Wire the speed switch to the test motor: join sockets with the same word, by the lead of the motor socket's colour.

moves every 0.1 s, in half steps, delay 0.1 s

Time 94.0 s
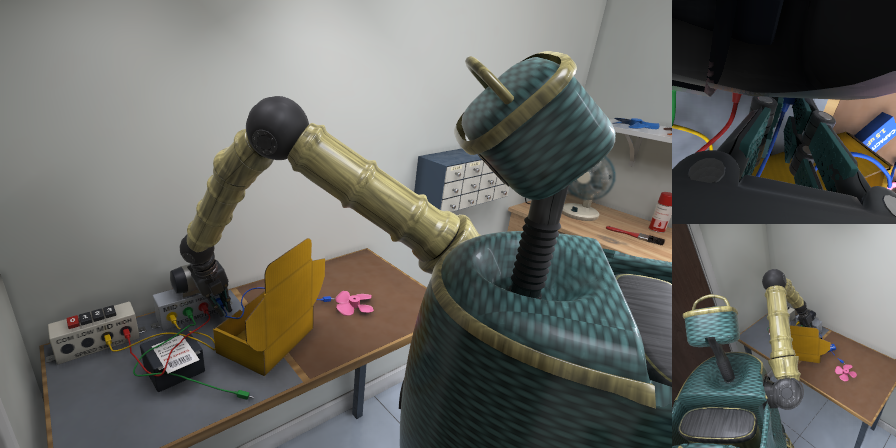C524 R424690518515596525580473553013e475543453

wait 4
R500498500500500500510
R500498500500500500508
hold
R501500497
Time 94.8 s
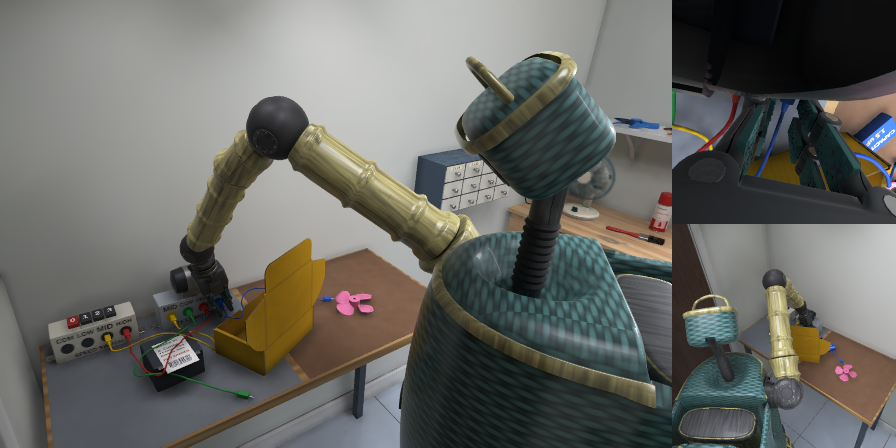C524 R424690518515596525580473554022e475543453

R500494496
R497470490502500499500
R494442485
R494416479501502502500
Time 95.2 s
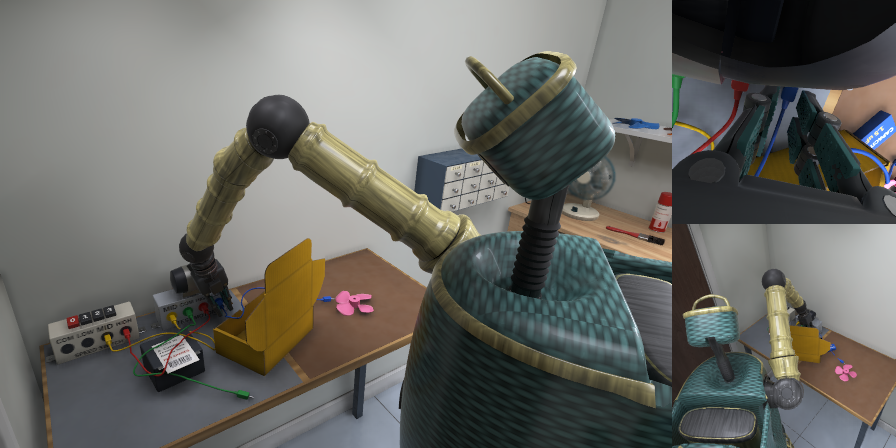C524 R423687517516595525580473553021e476541452

R505410484499510503513
R542434512497530504500
R576468539496548505500
R590490553495556507500
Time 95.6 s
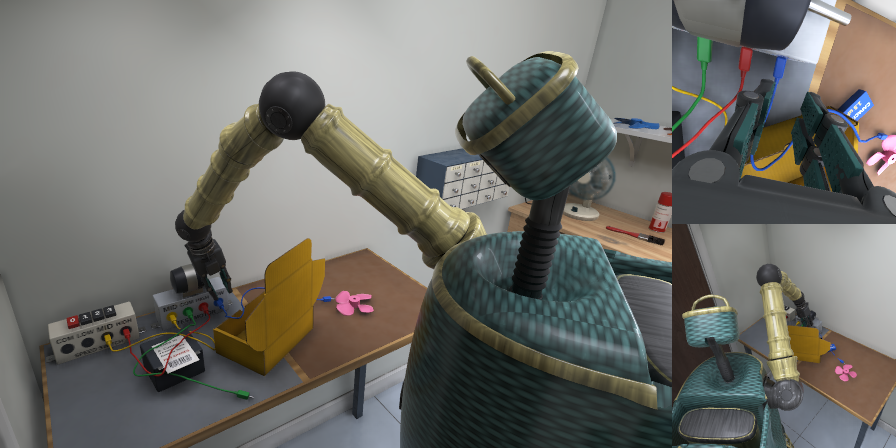C524 R429670517517596523588475541034e485529449

R585498551497558508500
R582500546497560508500
R576500542499558507500
R577500541499558507500
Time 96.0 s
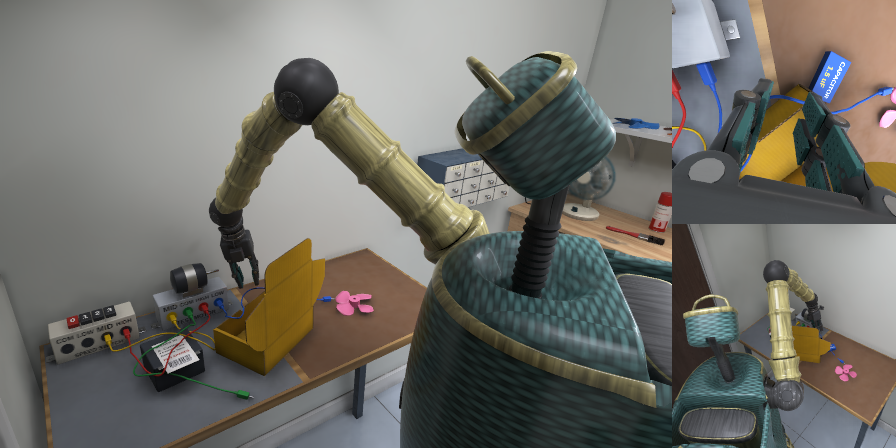C524 R447669527518598512598482500034e489525456

R578500539500558509500
R579498531502558508500
R583498525504560507500
R583500521505558506500
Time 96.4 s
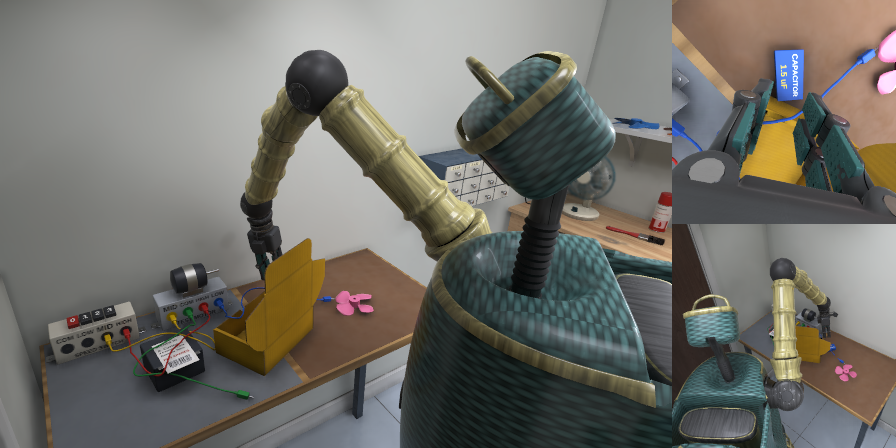C524 R464669535516599506589488457034e494522461

R586502519505558506500
R590512517505558506500
R587524516505556504500
R573542514506550504500
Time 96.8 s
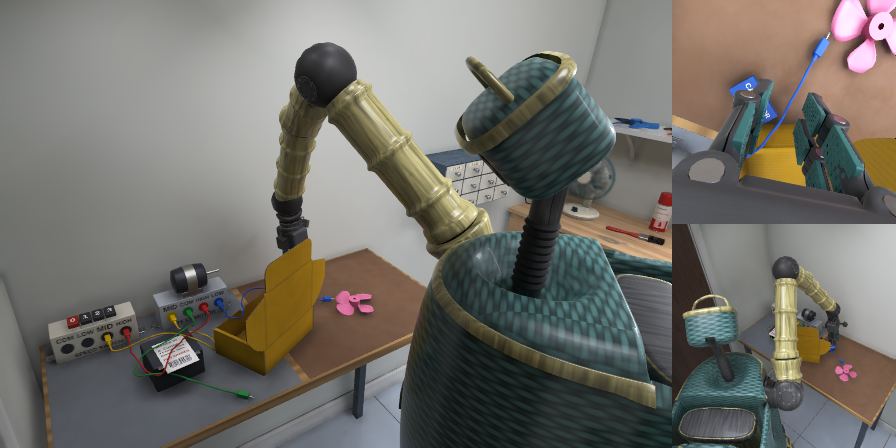C524 R480670539512599504566495426034e497520464

R555552510505542502500
R534548505503530501500
R517534503503518501500
R507518501503510501500
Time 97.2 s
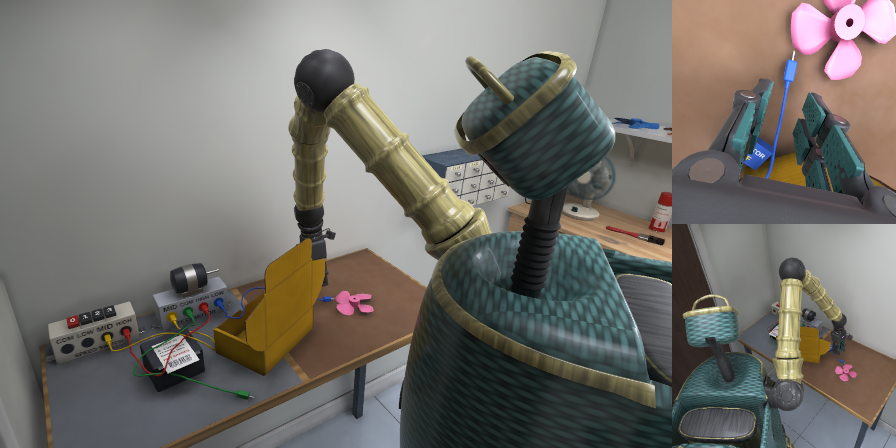C524 R493680542511599503540498408034e496524471

hold
hold
hold
R507516501495500512492
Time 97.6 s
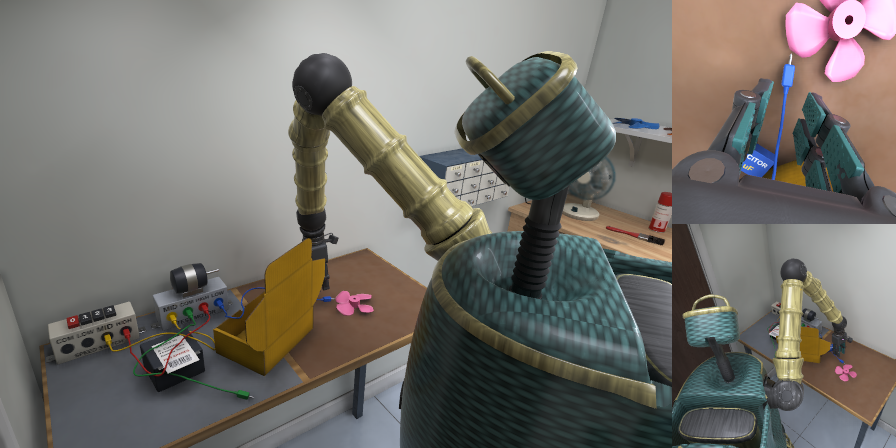C524 R494682542511599504536499407034e495525472

R512534501492500524500e583478608
R513546503492500524500
R508548503494500519500
R499540498
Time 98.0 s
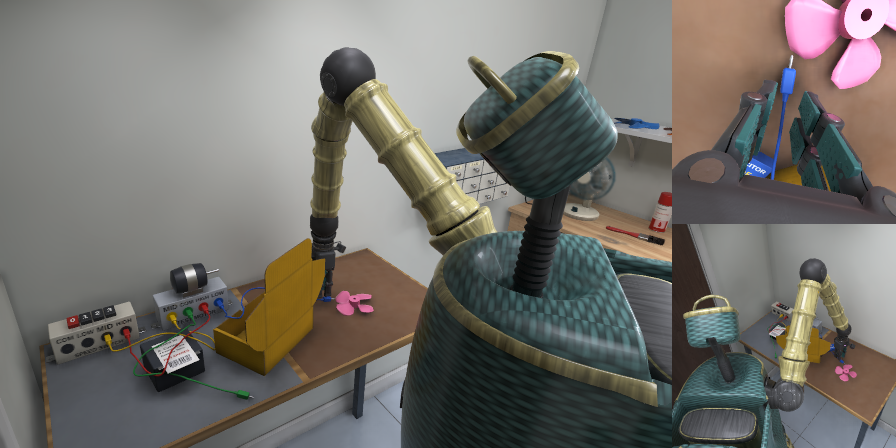C524 R496690542497600499536500407026e507523489

R500528496
R501514497
R500504500
hold
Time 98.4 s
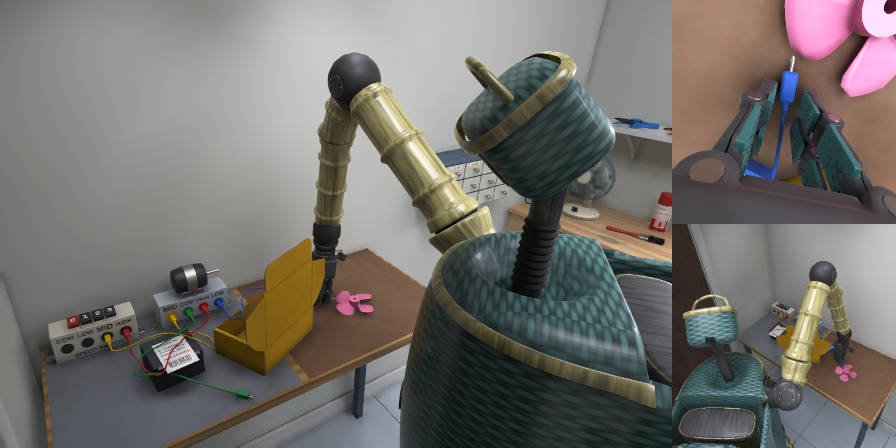C524 R496696542495600498536500407026e512526499

hold
R499498498499502503474
hold
R502498499500502500500
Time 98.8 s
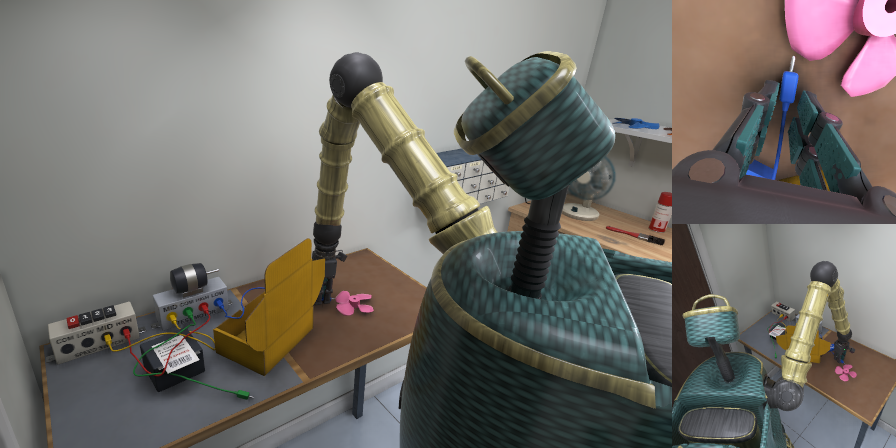C524 R496695542493600498535500406013e513526501

hold
hold
hold
hold
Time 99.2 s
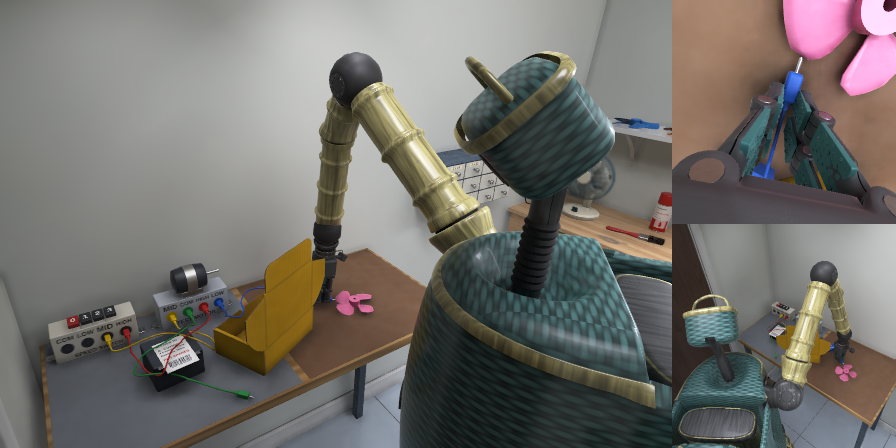C524 R496695542494600498534500406013e512526500

R500500500
hold
hold
hold
R494472501500498500500
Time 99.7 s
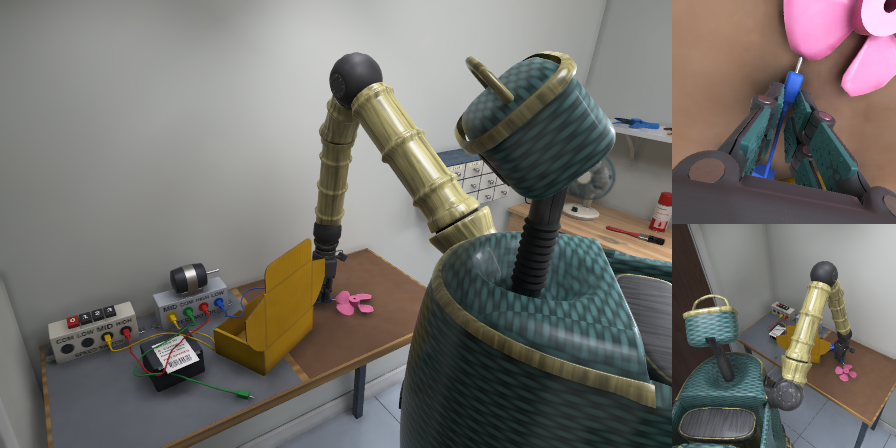C524 R496696542494600498534500406013e512526500

R487442505500494500500
R480416506502490499500
R473402505501484497500
R469396509501480497500
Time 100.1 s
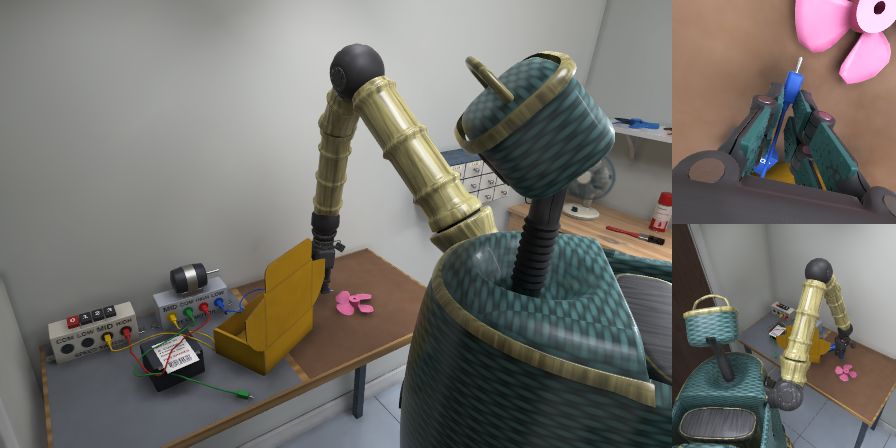C524 R493682543494600498539501408013e512517487

R467398510501480497500
R464398509501480497500
R459400503501478497500
R450404494501476497500
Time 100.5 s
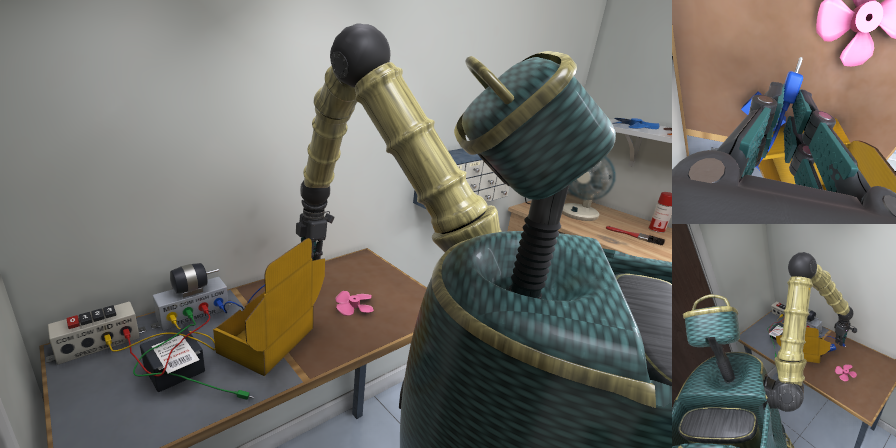C524 R486663545496600498551500414013e513511474

R444412484501476497500
R436420472501476497500
R432426463502476499500
R430432455502476499500
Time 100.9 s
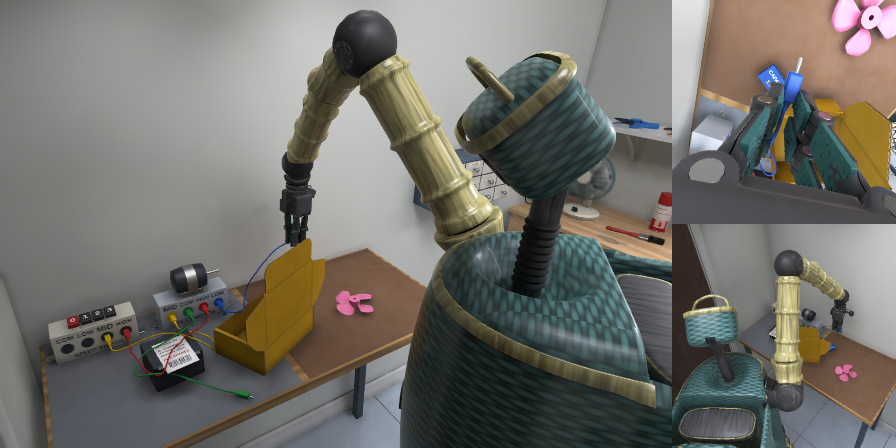C524 R472641541499600498568500426013e514505457

R426434452502474499500
R424440449502474499500
R424444449502474499500
R423452445502474499500
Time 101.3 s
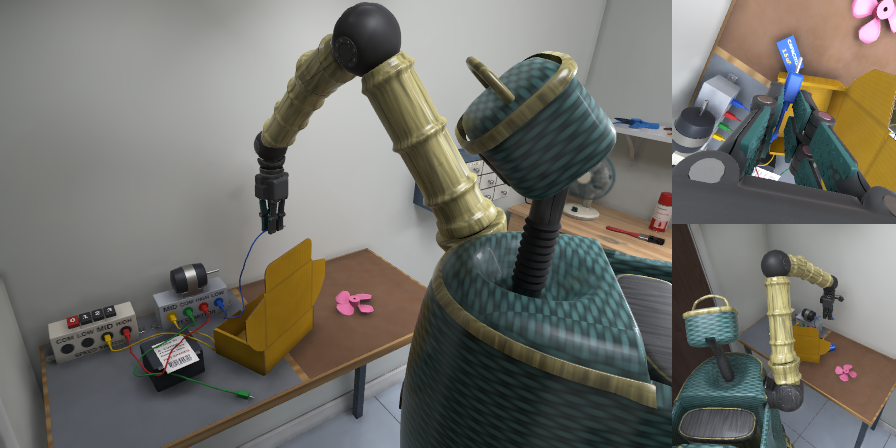C524 R458629532500600500579500439013e513504448

R421460442502472499500
R416472437502472499500
R414482434502472499500
R416492433502474499500
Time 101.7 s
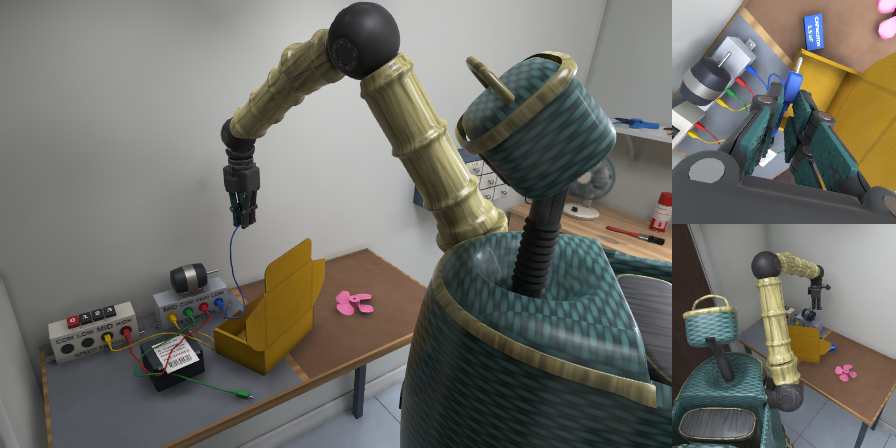C524 R441620519501600502590500457013e511505439

R416500433502474499500
R416506433503472501500
R416510433503472501500e483512506
R419516434503474501500e482514514
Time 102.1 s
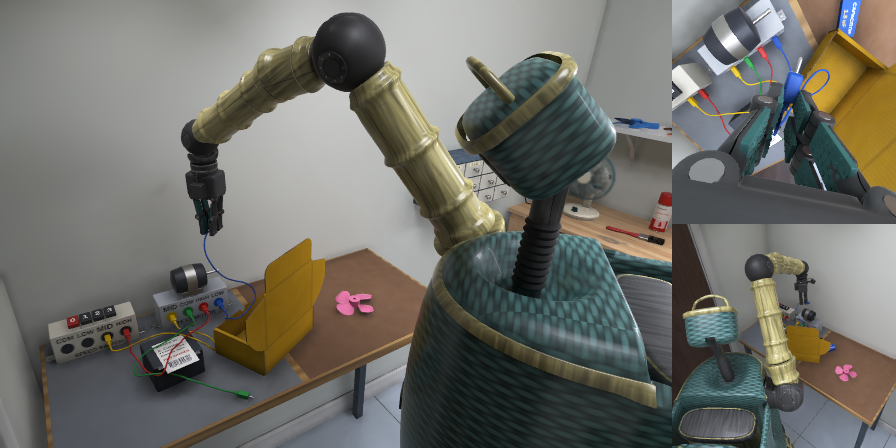C524 R420620503501600504598500479013e504509434

R422524436501474502500e473522505
R422536436501472502500e471524517
R422542436503474501500e467528519
R427552441503474501500
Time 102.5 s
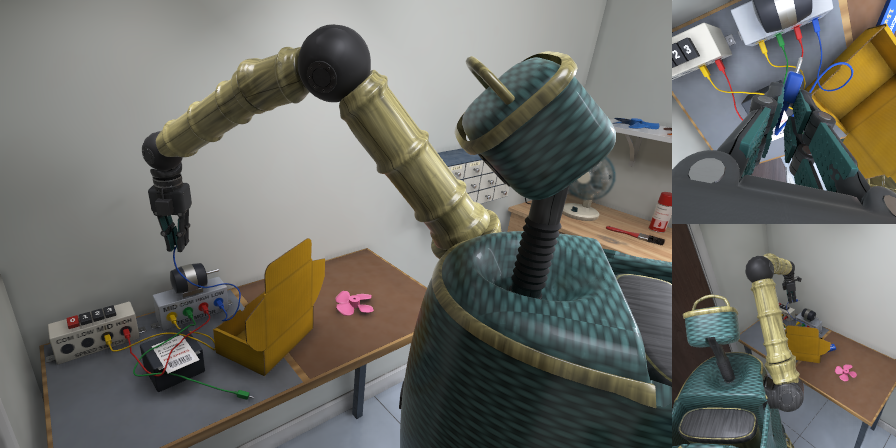C524 R403626489501600506600500499013e497515436

R431558443503474501500
R431562445504474503500e459542517
R431564445502476504500e457544522
R433564449501476502500e454550506
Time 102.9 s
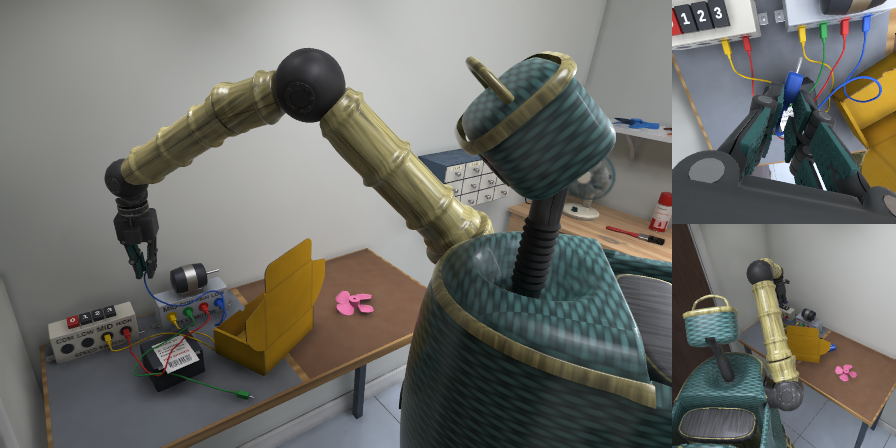C524 R387639476499600509598499518013e487525438

R434566446501476502500e452558493
R436572445504476503500e453560504
R442576453504478503500e457560517
R451584467502478504500e456564516
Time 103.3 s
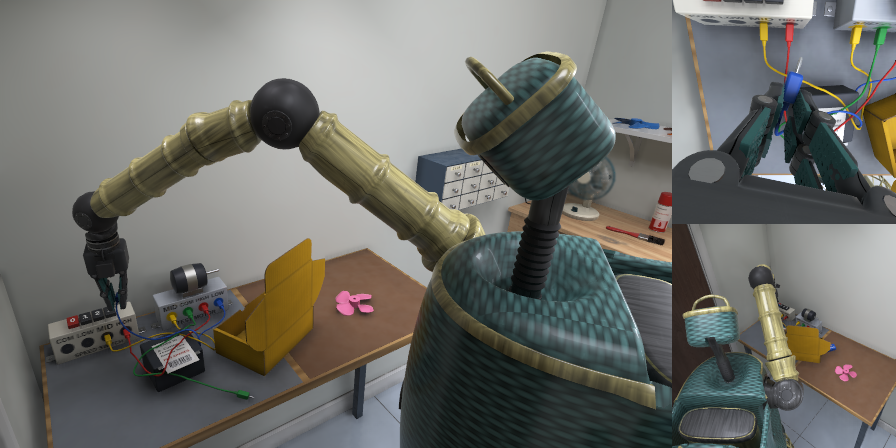C524 R373654464497599510593499536013e476538439

R459594476502480504500e459566508
R466600486501480502500e460568509
R471598501501482502500e463568515
R473586514501486502500e467568519
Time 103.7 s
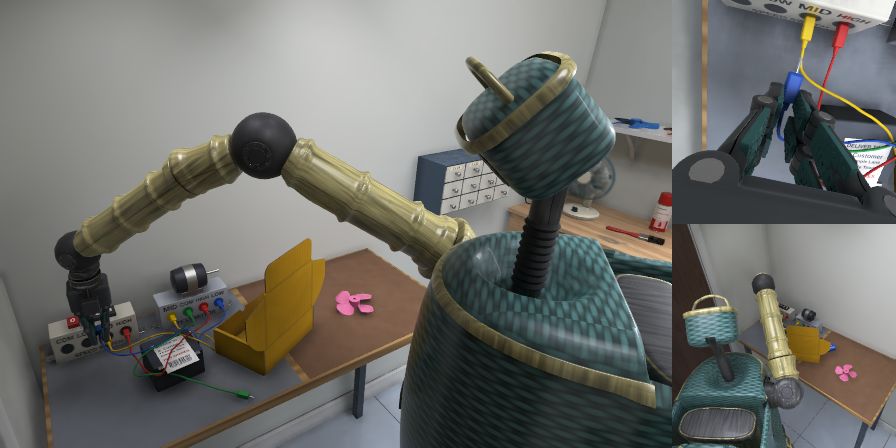C524 R364674460495599510587500550013e467554441

R472570519502490504500
R475546517501494502500
R481530512
R490512507
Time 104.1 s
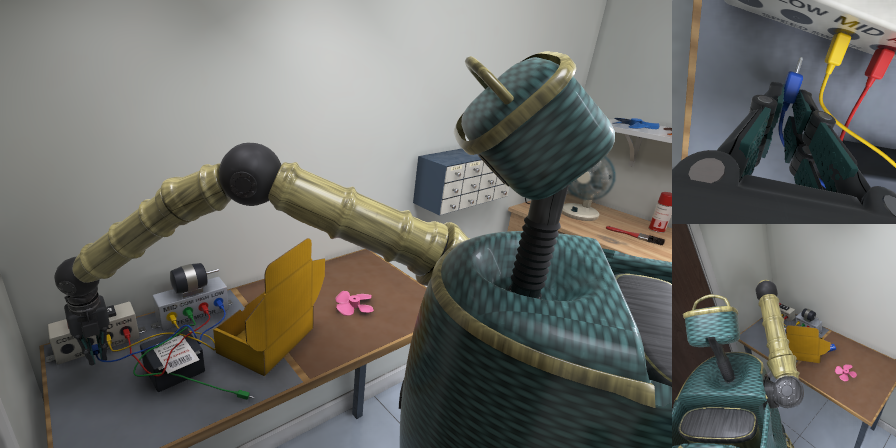C524 R359687463493599510583500555013e463563444

hold
R500498500
hold
hold
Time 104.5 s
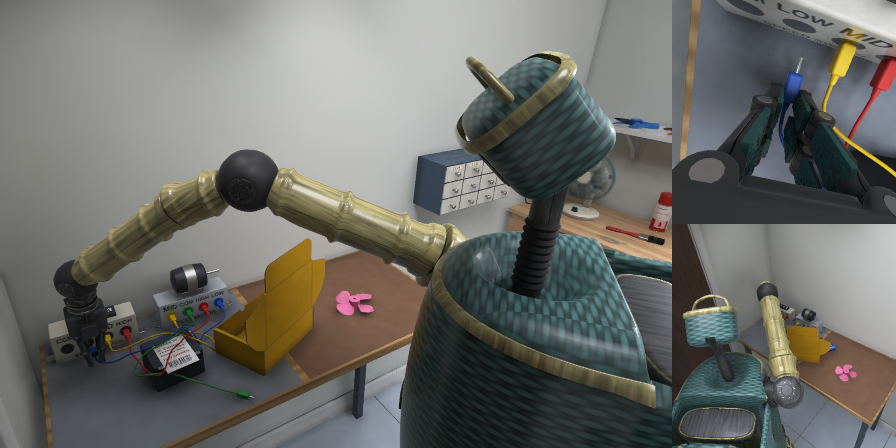C524 R358689463493599510583500555013e462566444

hold
hold
hold
R501500502
hold
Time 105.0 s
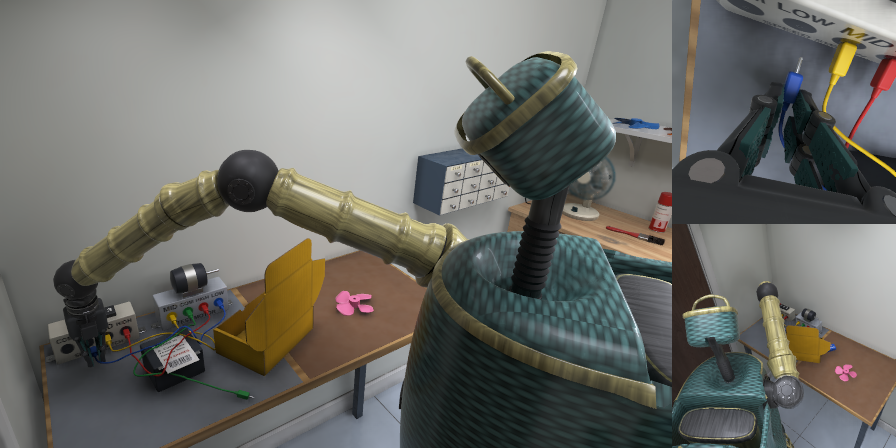C524 R358689463493599510583500555013e462566444

hold
hold
R490502503
R480504506503500501500
R480506510
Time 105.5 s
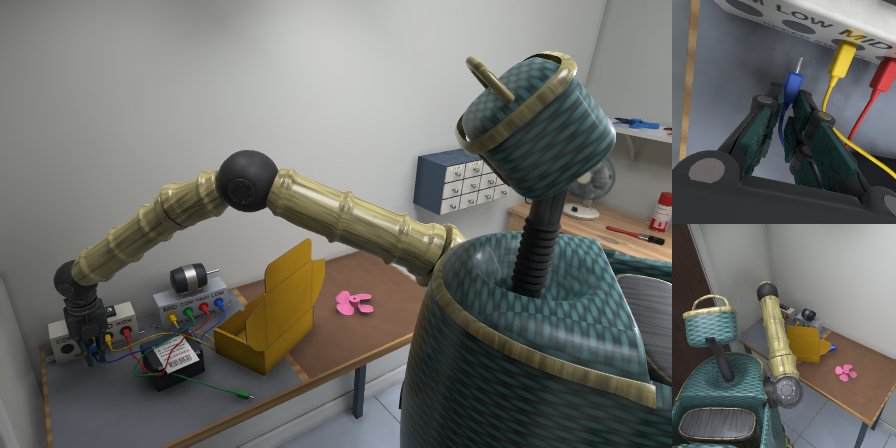C524 R357689464493599510583500555013e461568445

R485504510
R489498510
R494498510
R495500507
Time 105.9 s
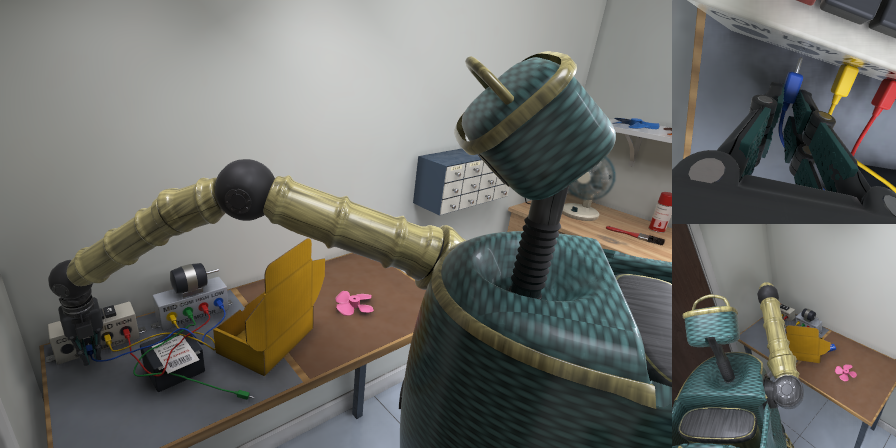C524 R353690466493599511583500555013e460571446

R496500505
R496500505
R496498506
hold
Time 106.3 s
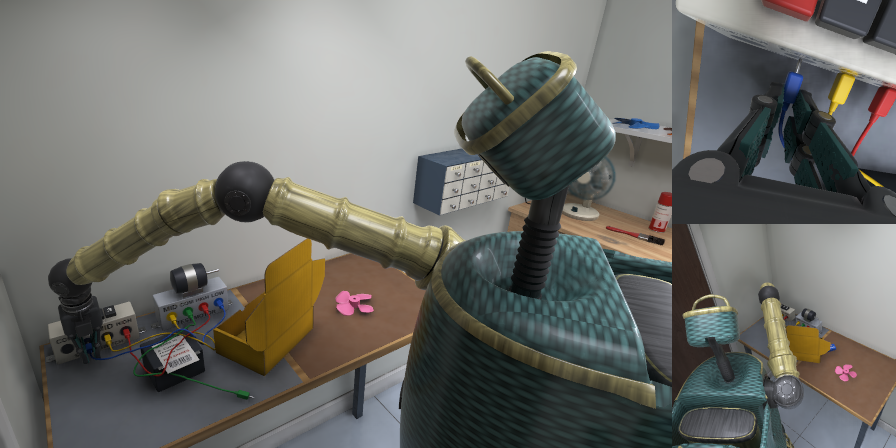C524 R352690467493599511583500555013e460573447

hold
hold
R497498504
R496498509
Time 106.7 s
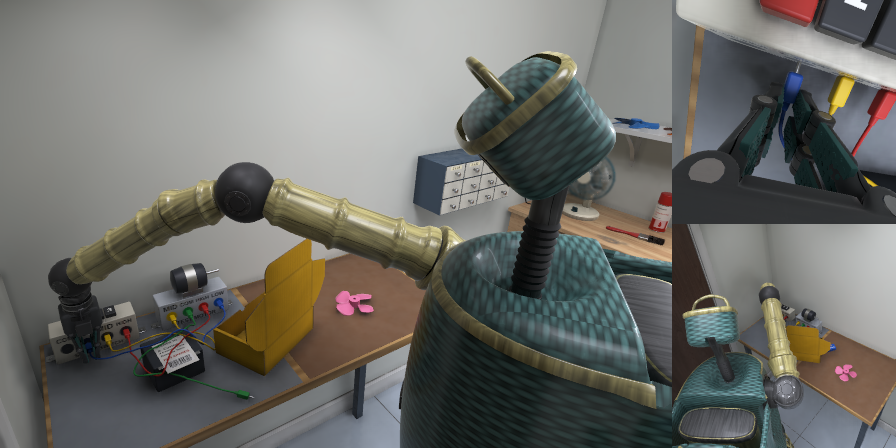C524 R352690468493599511583500555013e460573447

R493498513
R492498515
R492498515
R490500516
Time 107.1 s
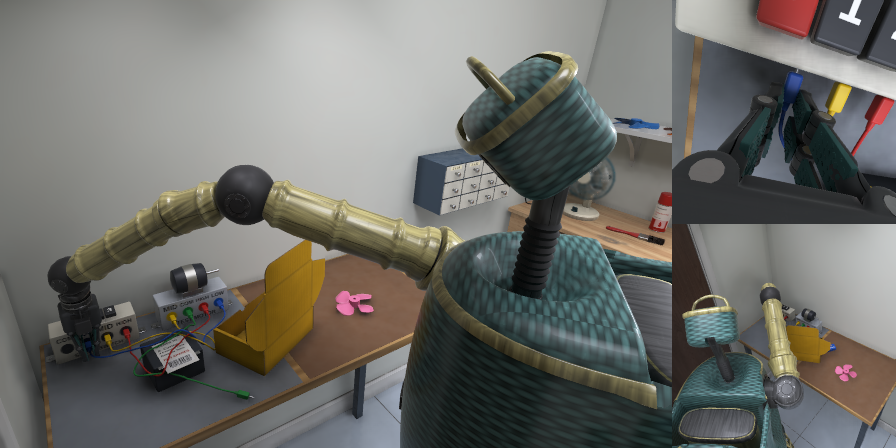C524 R351690469494599510583500556013e459575448

hold
hold
R494498510
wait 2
R499498503
R504498498
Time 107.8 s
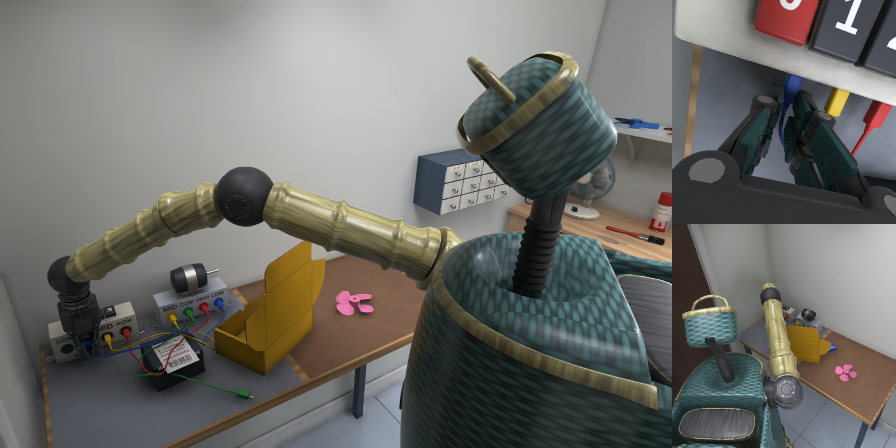C524 R351690470493599511583500555013e459575448

R504498495
hold
R504498498
hold
hold
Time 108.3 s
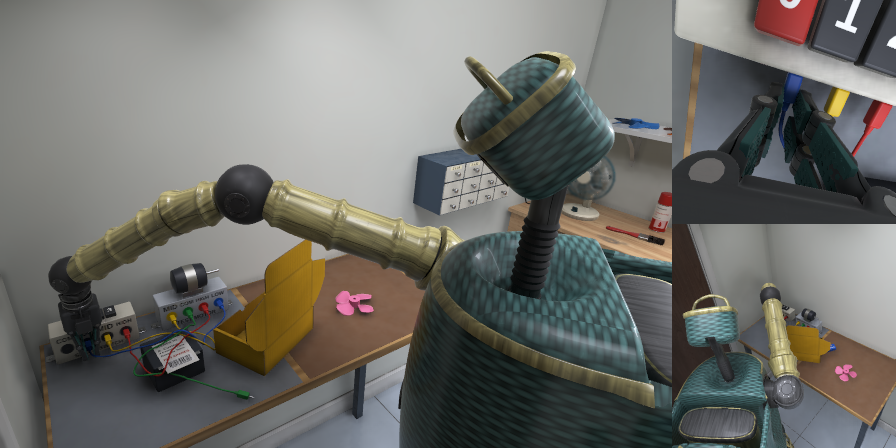C524 R351690470493599511583500556013e460574448

R502498499500500500500
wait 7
R500498500500500500521
hold
hold
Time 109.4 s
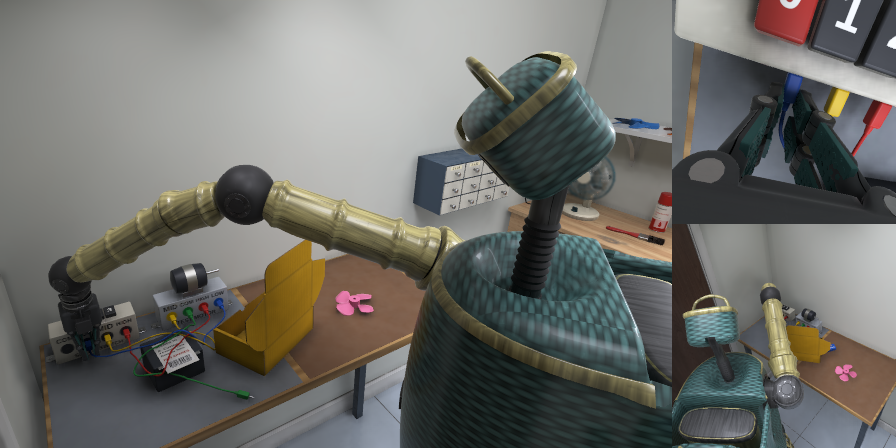C524 R351690470493599511583500556016e460574448

R502500499
R502494499
R503472496500502500500
R507444492
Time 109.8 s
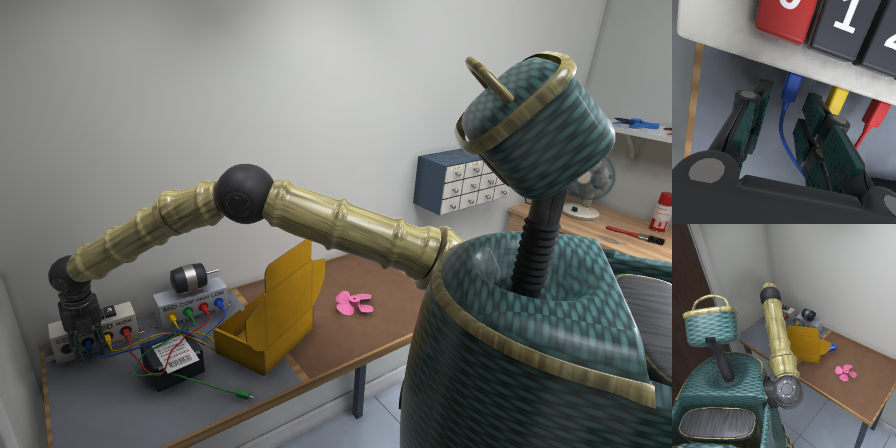C524 R351689470493599511583500556034e460574448

R515418494500498500500
R529410503499494498496
R553430520499492498500
R576456535496490497500
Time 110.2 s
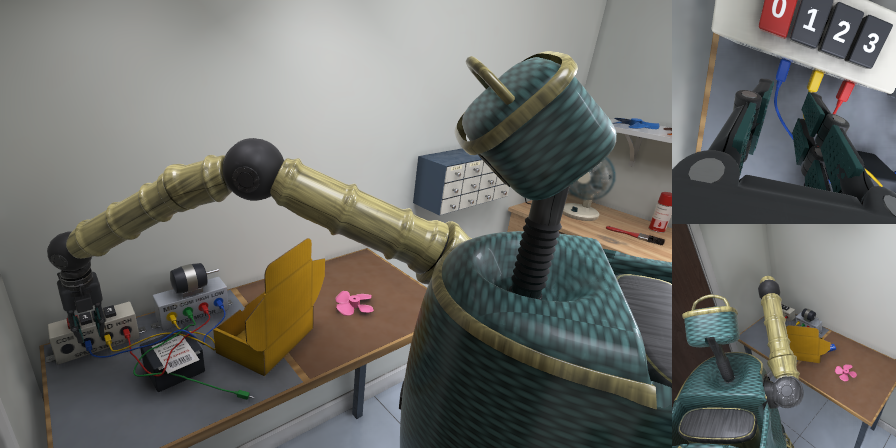C524 R358671471492599511581500558030e467556448

R590480544496490497500
R594492546496490497500
R594500548498488496500
R594500548498488496500
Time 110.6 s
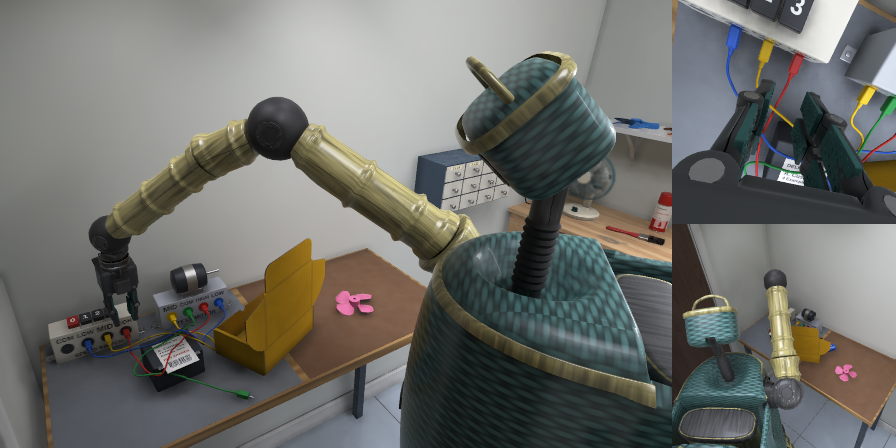C524 R375668479493599508577501564030e475543454

R594500548497490495500
R594500548497488495500
R593500549498488496500
R594500548496488497500e555464559
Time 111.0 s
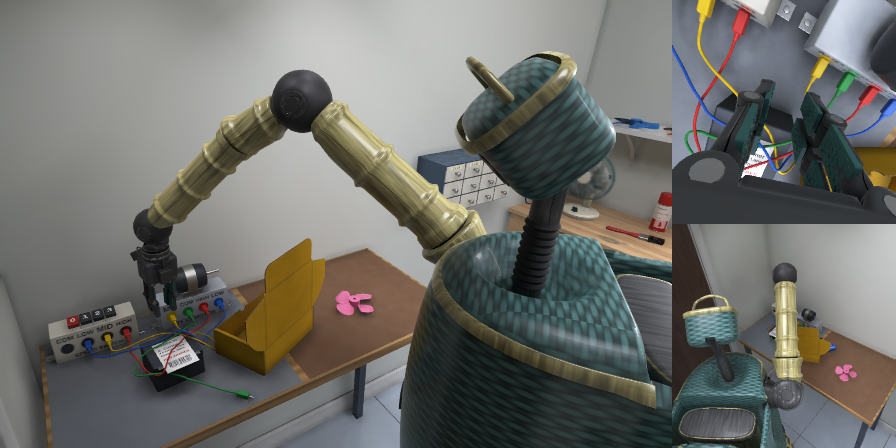C524 R398669491494600505570500571030e488530467

R592500547498488496500e556468561
R593500549497488495500e553470556
R593502549497490495500e553472551
R593502549498490496500
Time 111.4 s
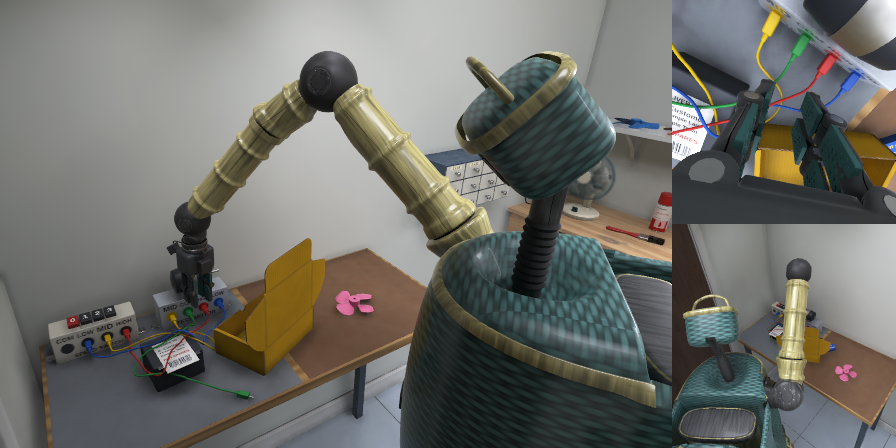C524 R416669501496600503564500577030e498524477

R594502551498490496500
R593500549498490496500
R594500551498490496500
R593502549498490496500
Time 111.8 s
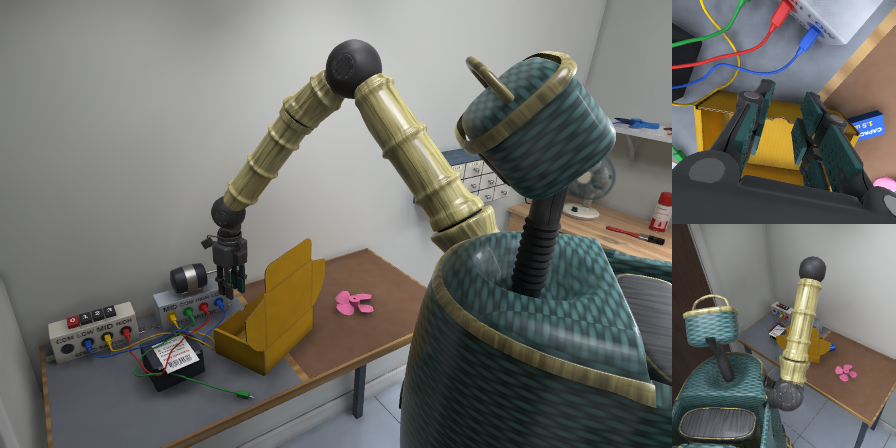C524 R436669512497600501558501581030e510519488

R593504549500492496500
R589508546500492496500
R578512539
R564516532
